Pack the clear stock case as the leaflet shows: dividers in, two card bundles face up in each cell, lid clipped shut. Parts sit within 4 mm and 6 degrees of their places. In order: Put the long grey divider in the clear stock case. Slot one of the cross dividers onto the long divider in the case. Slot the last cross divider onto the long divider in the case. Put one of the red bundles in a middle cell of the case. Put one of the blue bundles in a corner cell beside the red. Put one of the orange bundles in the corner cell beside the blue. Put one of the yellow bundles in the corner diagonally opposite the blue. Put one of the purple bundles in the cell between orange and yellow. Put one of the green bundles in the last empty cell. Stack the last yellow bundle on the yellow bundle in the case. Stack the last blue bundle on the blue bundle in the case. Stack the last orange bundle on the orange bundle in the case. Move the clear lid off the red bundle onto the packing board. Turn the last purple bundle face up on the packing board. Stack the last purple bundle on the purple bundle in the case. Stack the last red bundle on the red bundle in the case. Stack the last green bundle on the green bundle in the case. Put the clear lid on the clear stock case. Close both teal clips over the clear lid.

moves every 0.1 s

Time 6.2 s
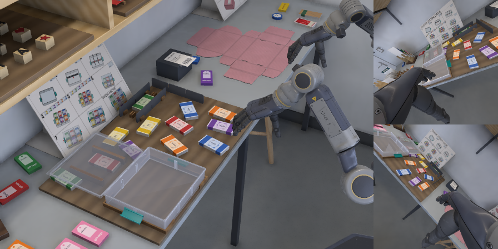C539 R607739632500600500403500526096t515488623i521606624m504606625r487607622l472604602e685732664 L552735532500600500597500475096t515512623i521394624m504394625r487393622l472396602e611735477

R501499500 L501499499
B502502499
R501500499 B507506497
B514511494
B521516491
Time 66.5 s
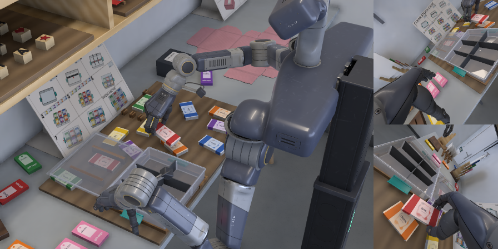C539 R475777588481597513439499420045t515515624i524576626m507576625r490542556l478542551e569733638 L458759472500600500564500423096t515512623i521394624m504394625r487393622l472396602e520767442

R485482451506496508500
R485482451505496508500
R485482451505496508500e465489485
R485483451505496508500e463488481
R485485450505496508500e463489477
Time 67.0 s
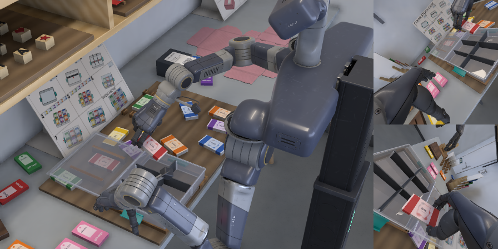C539 R465767561466592521446499416045t515515624i524576626m507576625r490543555l478542551e550727630 L458759472500600500564500423096t515512623i521394624m504394625r487393622l472396602e520767442

R485491450505496508500
R486499454505496507500
R491508468504497505500
R496514484502498503500
R500511495
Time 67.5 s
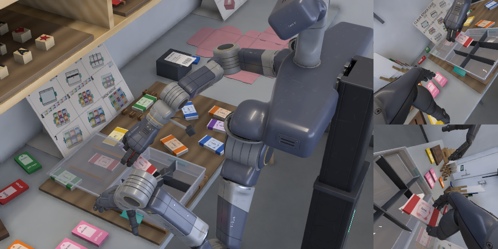C539 R459770543457587525450501413045t515515624i524576626m507576625r490543555l478542551e537727618 L458759472500600500564500423096t515512623i521394624m504394625r487393622l472396602e520767442

hold
R502500501500500501500
hold
hold
hold
hold
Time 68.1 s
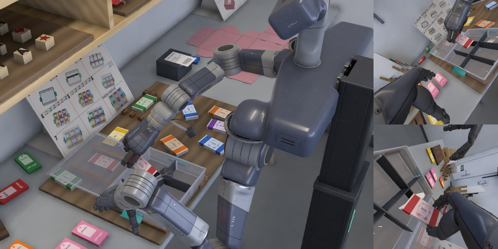C539 R459771543457586525450500413045t515515624i524576626m507576625r490543555l478542551e537728618 L458759472500600500564500423096t515512623i521394624m504394625r487393622l472396602e520767442

hold
hold
hold
R501499501
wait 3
R503506500499499500500
R504514499498499500500
R504522499498499500500e505511500
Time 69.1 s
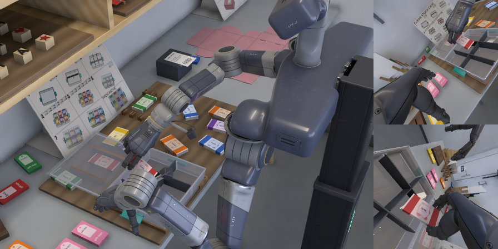C539 R459774543456587524451499413045t515515624i524576626m507576625r490543555l478542551e538730618 L458759472500600500564500423096t515512623i521394624m504394625r487393622l472396602e520767442

R504525499
R505521499
R505514499
R503506499
hold
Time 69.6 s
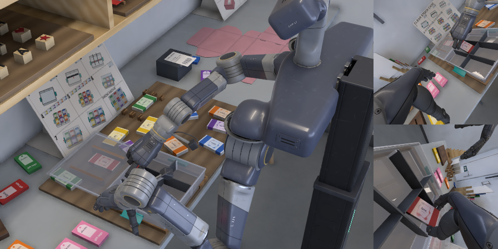C539 R461783543456587523452498413045t515515624i524576626m507576625r490543555l478542551e540735617 L458759472500600500564500423096t515512623i521394624m504394625r487393622l472396602e520767442

hold
hold
hold
R501500501t501506499i499497499m500497499
R501501501t499500500i500499500m500499500
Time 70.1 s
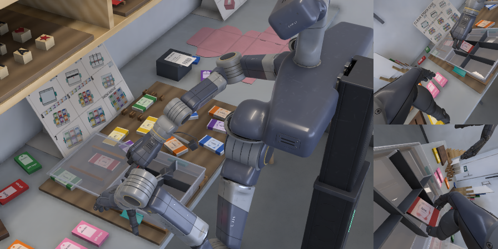C539 R460784543456587523452498413046t516515624i524576625m507576625r490543555l478542551e540735617 L458759472500600500564500423096t515512623i521394624m504394625r487393622l472396602e520767442

Rt500499500i500502500m500502500
Rt500498500i500503500m500503500
Rt500497500i500504500m500504500
Rt500495500i500506500m500506500r500499502l500499501
Rt500497500r500496503l501497503
